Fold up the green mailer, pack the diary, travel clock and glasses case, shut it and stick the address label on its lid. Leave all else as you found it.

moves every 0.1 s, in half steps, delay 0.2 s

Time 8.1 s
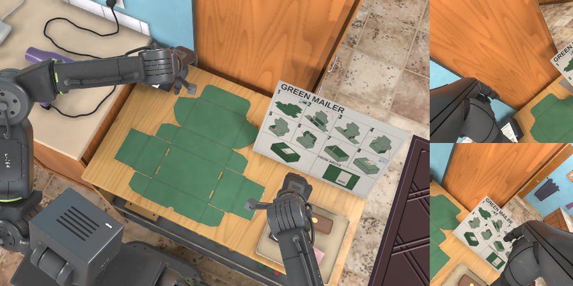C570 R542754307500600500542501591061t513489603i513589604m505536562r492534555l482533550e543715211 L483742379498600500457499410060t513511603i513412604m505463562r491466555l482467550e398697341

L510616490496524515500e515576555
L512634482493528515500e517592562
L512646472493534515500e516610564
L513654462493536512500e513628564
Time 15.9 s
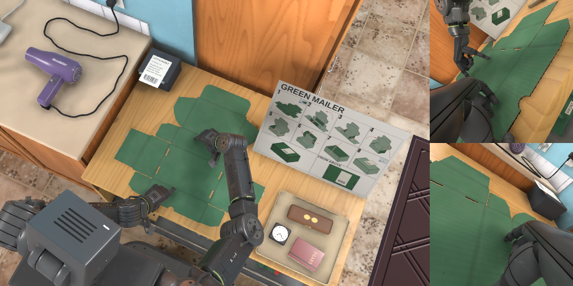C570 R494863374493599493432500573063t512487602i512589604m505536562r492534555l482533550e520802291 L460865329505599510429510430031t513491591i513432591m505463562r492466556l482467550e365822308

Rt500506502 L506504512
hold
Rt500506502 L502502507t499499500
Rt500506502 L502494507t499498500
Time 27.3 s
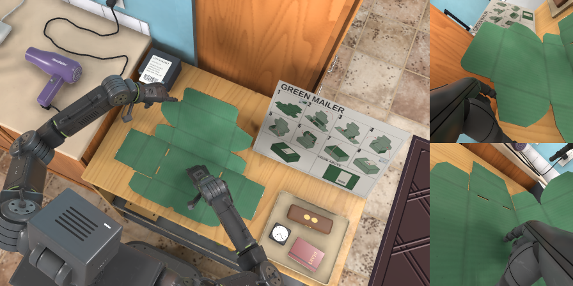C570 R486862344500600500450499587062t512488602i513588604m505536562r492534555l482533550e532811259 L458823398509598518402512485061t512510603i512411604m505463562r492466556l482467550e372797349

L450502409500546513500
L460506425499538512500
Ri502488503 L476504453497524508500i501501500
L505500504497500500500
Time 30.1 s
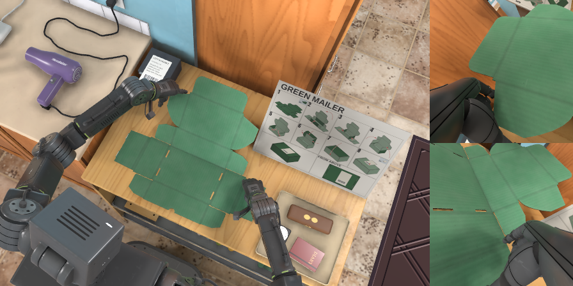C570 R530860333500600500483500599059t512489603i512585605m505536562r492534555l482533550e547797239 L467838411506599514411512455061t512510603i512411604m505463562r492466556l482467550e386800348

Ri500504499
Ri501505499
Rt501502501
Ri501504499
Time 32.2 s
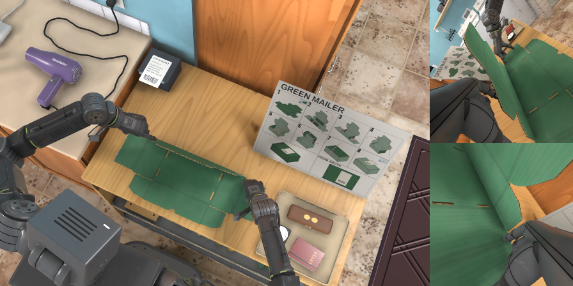C570 R530862333500600500483500599062t513488603i513589604m505536562r492534555l482533550e546798240 L442824370507599515404503528060t512510603i513413604m505463562r492466556l482467550e352793342

L479540453i501506502
hold
Rt501505502 L507490513i501504501
L524458550
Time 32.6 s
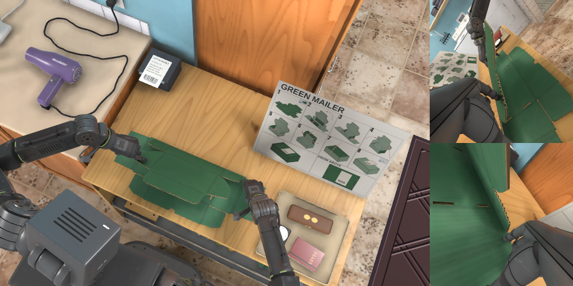C570 R530862333500600500483500599061t512489603i513589604m505536562r492534555l482533550e546798240 L436833357507599513404502530058t512510603i513416605m505463562r492466556l482467550e343793334

L539438579
L548436594503500500500
L550448595505490497500
Ri500504498 L548464591508478493500
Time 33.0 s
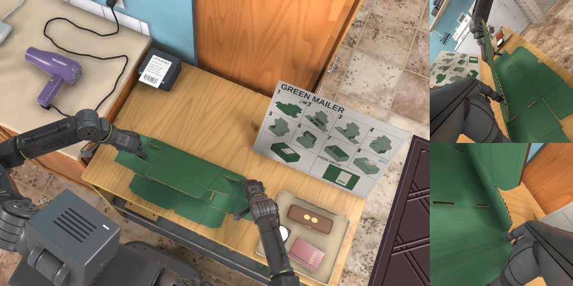C570 R530862333500600500483500599061t512489603i513590604m505536562r492534555l482533550e546798240 L438829363507599513405502530057t512510603i514420606m505463562r492466556l482467550e347793338

L546478587506466492500i499499500
Rt501506502 L547486586505460491500i499498499
L549496587502456491500
L550506585499454492500i500497499
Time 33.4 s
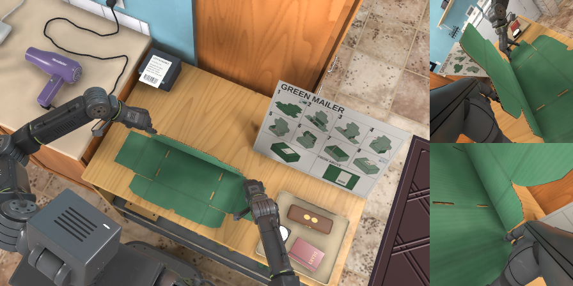C570 R530862333500600500483500599061t512489603i513589604m505536562r492534555l482533550e546798240 L446822379508598516402504520056t512510603i513420606m505463562r492466556l482467550e357793345

Ri501504498 L551518584496454492500i500493499
L551528581495456493500i500493499
L538526561497466495500
L524516534
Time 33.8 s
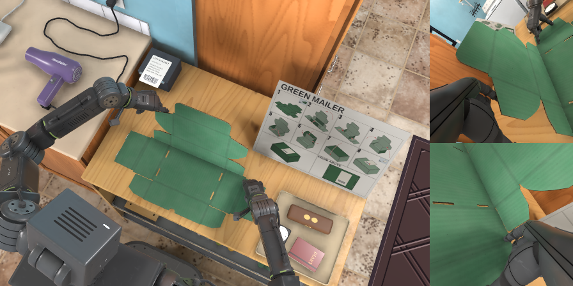C570 R530862333500600500483500599061t512489603i513589604m505536562r492534555l482533550e546798240 L454822393508598517401509495058t512510603i513416605m505463562r492466556l482467550e367795348

L508506512
Rt501507502
Ri500504498
hold
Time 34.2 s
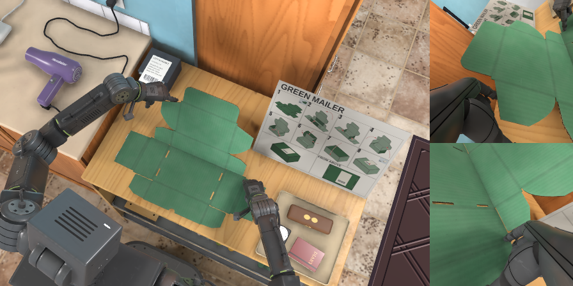C570 R530862333500600500483500599061t513489603i513589604m505536562r492534555l482533550e546798240 L459825401508598516403511480060t512510603i513413604m505463562r492466556l482467550e374797349

hold
Ri501503498 L498466496t500492501i500505501
L494436488t500489498i500510496
Rt502508502 L484426465t500486492i500512491
L473442438t500488487i500509488
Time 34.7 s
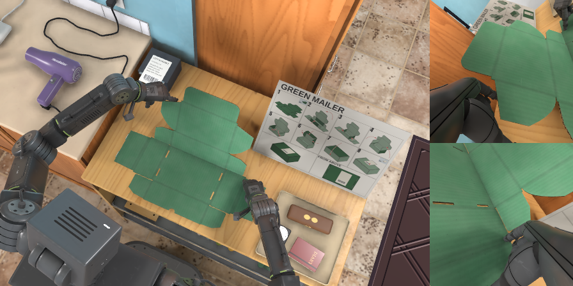C570 R530862333500600500483500599061t513489603i513589604m505536562r492534555l482533550e546798240 L459824401508598516403511480057t512508604i513415605m505463562r492466556l482467550e374797349

L463468415t500492491i500505493
Ri500504498 L459490404500498500500t500493499i501507499m500500499r500500499l500500499
Rt501509503i500504498 L465520396496490499500t500501499i500501498m500500501r499500500l501500500
R498510499i500504498 L476544392492482497500t500497499i500501499m500500501r499500500
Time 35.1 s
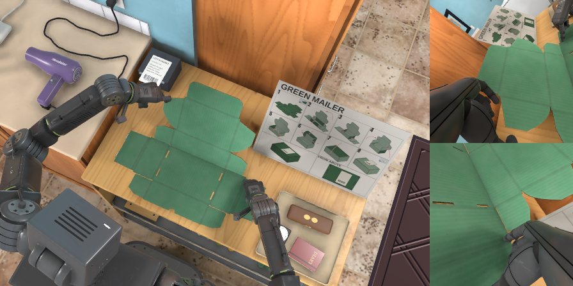C570 R530862333500600500483500599061t513489603i513589604m505536562r492534555l482533550e546798240 L455814393508598517403511480033t513492593i513429595m505463562r492466556l482467550e367794349

R498474499i500505498 L486560389489476494500t501489497i501511497m500500498r500500498l500500499
R496436499502498501500i501505497 L490566387488474493500t500501499i500499498m501500500r501500500l500501500
R480424509503488500500i500504498 L491566386488474493500t500499499i500501499m500500499l500500499
R458438515502474497500t500496499i500498501 L488564383489474494500t499506498i499494498m500500501r500500501l500500501
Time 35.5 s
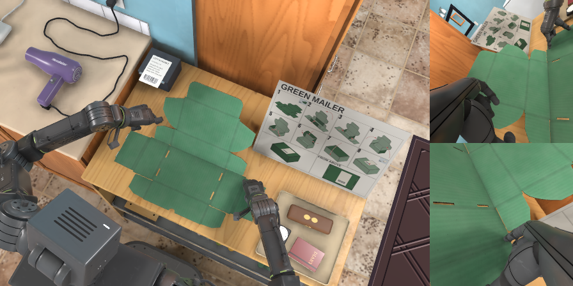C570 R530862332500600499483501599059t513491604i513590603m505536562r492534555l482533550e546798239 L450819375508598515405513471026t513487593i513434594m505463562r491466555l482467550e357799340

R440466524504464495500t499493498i500498501 L485564384489474494500
R431484529504458495500 L488566386489472494500t500503499
R428492533504456495500i500499500 L505572397492472497500i500499500
R428494533504454495500 L523580406496472499500
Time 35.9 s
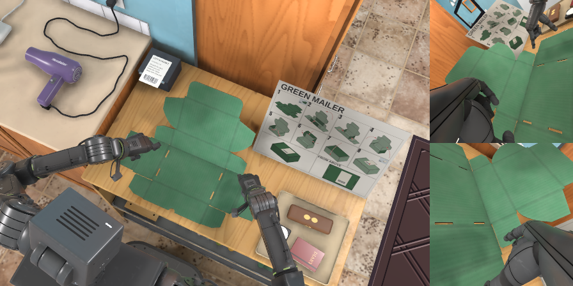C570 R525852335501600501472500596057t513493604i513590604m505536562r492534555l482533550e548795241 L448830356510599511411514456029t513489591i513432591m505463562r492466555l482467550e351806327

R427494531504454495500 L540586417499474504500
R427494531504454495500 L550590420499474507500
R427492531504456495500 L555592424499474507500
R427492531504456495500 L554588428501476506500
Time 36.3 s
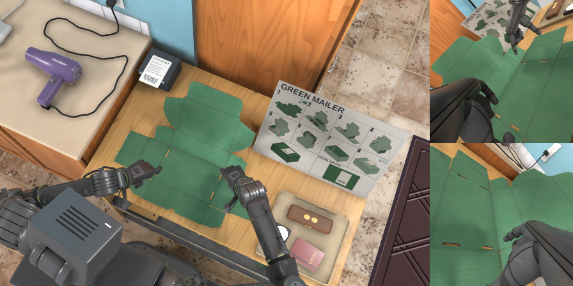C570 R513850341504600503448499585060t513490603i513589604m505536562r492534555l482533550e546798250 L451843339510599508420513442030t513490591i513431591m505463562r492466555l482467550e354817311

R427492531504456495500 L538560449502484504500
R430498531504456495500 L520530472
R442524525502464497500
R458548518502476497500 L498502499
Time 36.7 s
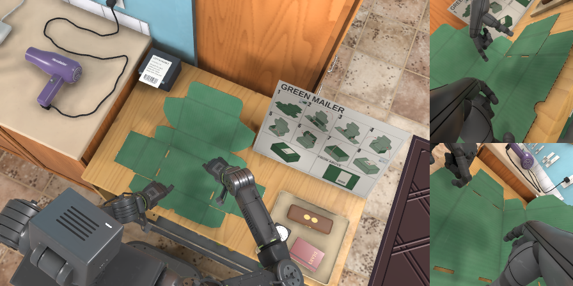C570 R501849347505600506428499569060t513490603i513589604m505536562r492534555l482533550e543800260 L460858328505599509428510431030t513490591i513431591m505463562r492466555l482467550e366825296

R478546508501488498500
hold
R498508499
hold
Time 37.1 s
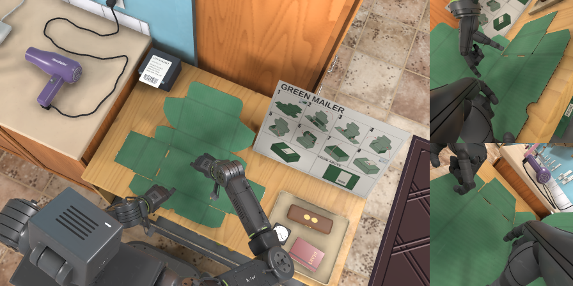C570 R493855350506599508417500556060t513490603i513589604m505536562r492534555l482533550e538803268 L460859327504599510429510430030t513490591i513431591m505463562r492466555l482467550e367825294

hold
hold
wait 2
L497500498
hold
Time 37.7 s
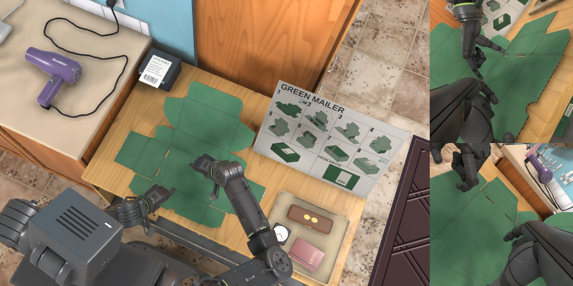C570 R493856351506599509417500555060t513490603i513589604m505536562r492534555l482533550e537803268 L460859327504599510429510431030t513490591i513431591m505463562r492466555l482467550e367825294

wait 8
R498502499 L500502500
R499520494500498500500 L504516498500498500500
R499540489500496500500 L511532496500496500500
R499546489 L511536496
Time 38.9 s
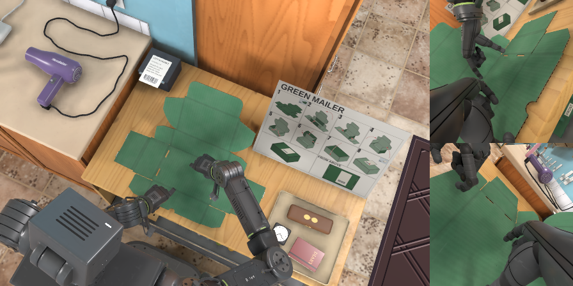C570 R493857351506599509417500555060t513490603i513589604m505536562r492534555l482533550e537803268 L460859327504599510429510431030t513490591i513431591m505463562r492466555l482467550e367825294

R499540492 L507528498
R500524497 L501514498
hold
hold
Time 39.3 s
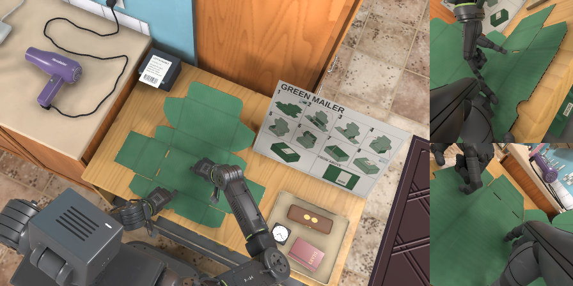C570 R493862349505599509416500554061t512489603i513589603m505536562r492534555l482533550e536805267 L462864326504599510430510429030t513490591i513431591m505463562r492466555l482467550e369826293

hold
Rt502501500
Rt502501501 L500502503
Ri502500500 L501502506
Rt503502501 L503502510
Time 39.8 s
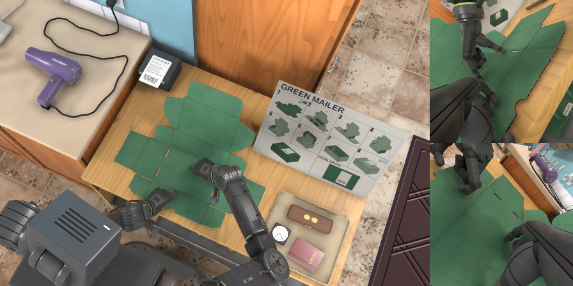C570 R493862349505599509416500554061t511488603i512589603m505536562r492534555l482533550e536805267 L462865326504599510430510429030t513490591i513431591m505463562r492466555l482467550e369826293

Ri502499500 L506502512
Rt503503501i502498501 L506502515
Ri502496502 L506502515
Rt503503501i502494502 L504502514
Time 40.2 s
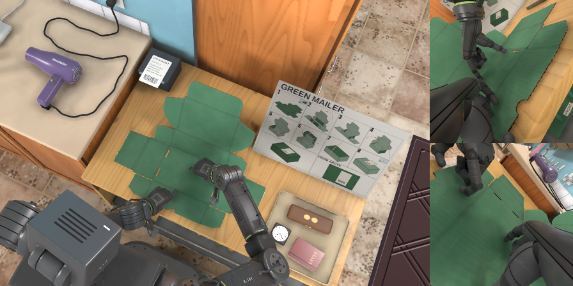C570 R493862349506599509416500554062t512488603i512589603m505536562r492534555l482533550e536805267 L462865327504599510430510429030t513490591i513431591m505463562r492466555l482467550e369826293

Ri502493502 Le501500511
Rt503504501i502491502 L504500508t499498500
Rt504504502i502490503 L502494507504500498500
Rt504505502i502489503 L502486504508500496500
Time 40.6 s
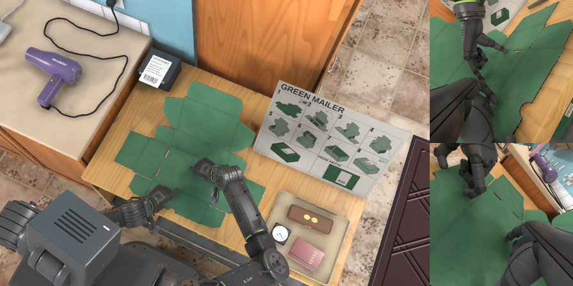C570 R493862349505599509416499554062t512488603i512588603m505536562r492534555l482533550e536805267 L463865328504599510430510429032t514492591i513431591m505463562r492466555l482467550e370826294

Ri502488503 L502474504513500493500t498496499
Rt504506502 L503464505520500491500t497496498
L504456511524500489500t497495498
Rt504506502i503488503 L508452516523500490500
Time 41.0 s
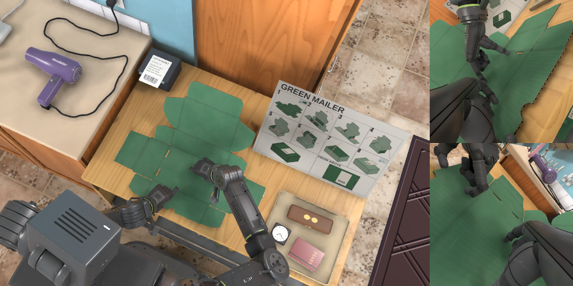C570 R493862350505599510416499554062t512488603i512588604m505536562r492534555l482533550e536805267 L463863329506599513430513430032t514492592i513431591m505463562r492466555l482467550e369826294

Rt504507502 L511450521519500492500
L515452527513500493500t497495498
Rt504508502 L517454534509500495500t497496497
L519460540507500498500t498496497
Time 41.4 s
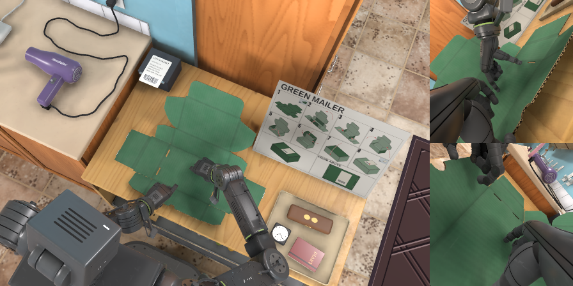C570 R493862350505599510416499554062t513488603i512587604m505536562r492534555l482533550e536805267 L463855331511596525431526432031t513491592i513431591m505463562r492466555l482467550e368826293

Ri504488503 L521468547507500498500e523502536
Rt504509502 L523476551e525500540
Rt504508502 L525488555501502498500t499499499e525498545
Rt503506501 L526502561496502502500e529498551
